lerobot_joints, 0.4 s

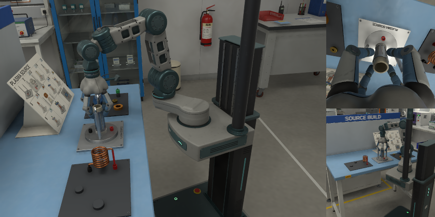R joints 59 -66 2 110 0 69 -34, 467 -100 1009, 0 0 -100, 76 65 0, 53, tips 0 -36 158, 35 0 157, 0 36 158, -36 0 157. Torso joints 569. Base. Camera 601 934 1552, -34 -81 -47, -92 40 -3
{"j1.pos": 58.7, "j2.pos": -66.3, "j3.pos": 1.7, "j4.pos": 109.7, "j5.pos": 0.5, "j6.pos": 68.6, "j7.pos": -33.5, "grip.pos": 33, "thumb_x.pos": 0.0, "thumb_y.pos": -35.7, "thumb_z.pos": 157.5, "index_x.pos": 35.4, "index_y.pos": 0.0, "index_z.pos": 157.4, "middle_x.pos": 0.0, "middle_y.pos": 36.0, "middle_z.pos": 157.9, "ring_x.pos": -36.3, "ring_y.pos": 0.0, "ring_z.pos": 157.1, "t1.pos": 568.7, "forward.pos": 0.0, "left.pos": 0.0, "turn_left.pos": 0.0}

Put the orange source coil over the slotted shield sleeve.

{"j1.pos": 58.2, "j2.pos": -65.7, "j3.pos": 0.7, "j4.pos": 107.9, "j5.pos": 0.6, "j6.pos": 71.4, "j7.pos": -33.7, "grip.pos": 35, "thumb_x.pos": 0.0, "thumb_y.pos": -37.8, "thumb_z.pos": 157.5, "index_x.pos": 38.0, "index_y.pos": 0.0, "index_z.pos": 157.3, "middle_x.pos": 0.0, "middle_y.pos": 38.4, "middle_z.pos": 157.9, "ring_x.pos": -37.5, "ring_y.pos": 0.0, "ring_z.pos": 157.0, "t1.pos": 568.8, "forward.pos": 0.0, "left.pos": 0.0, "turn_left.pos": 0.0}
